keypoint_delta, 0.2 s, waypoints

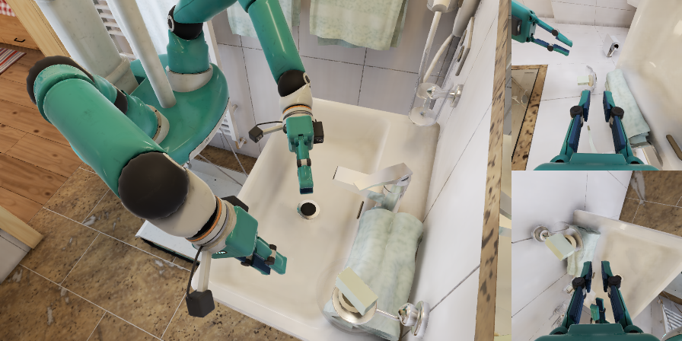R -38 487 193, 46 88 -5, -87 47 17, 16. L 31 538 371, 2 24 -97, 2 97 24, 22. Camera 797, -10 79 60, 99 12 0

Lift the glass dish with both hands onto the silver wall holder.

done
